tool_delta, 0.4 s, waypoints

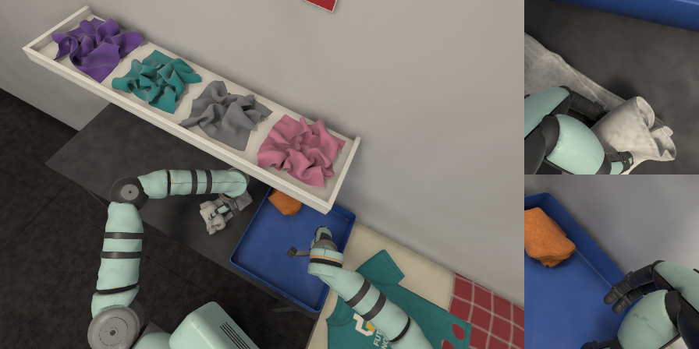R 256 824 199, 0 100 0, 46 0 89, 43, tips 12 11 105, 17 67 105, 3 67 105. L -59 942 303, -69 58 -44, -48 -82 -32, 12, tips 12 -28 103, 18 -52 104, 4 -53 105. Base. Camera 1776, 10 89 45, 99 -12 0

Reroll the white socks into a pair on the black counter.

R500500500500500500501t500500500i500500500m500499500 L501497496521501501496t501498500i500501500m500501500 B500500500
